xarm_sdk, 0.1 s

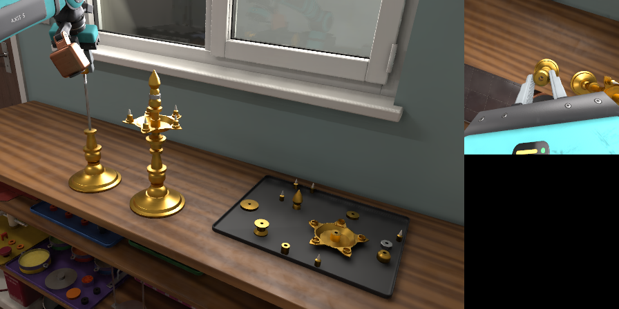R 542 -34 364, 40 7 -91, 17 -98 1, 30. Base. Camera -474 -572 622, 90 9 -42, 13 -99 6
arm.set_servo_cartesian([541.6, -34.2, 364.0, 179.7, -23.9, 10.1])
arm.set_gripper_position(235)
base.move(0.0, 0.0, 0.0)

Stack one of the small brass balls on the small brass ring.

arm.set_servo_cartesian([541.7, -34.3, 360.0, 179.6, -24.1, 10.0])
arm.set_gripper_position(0)
base.move(0.0, 0.1, 0.0)
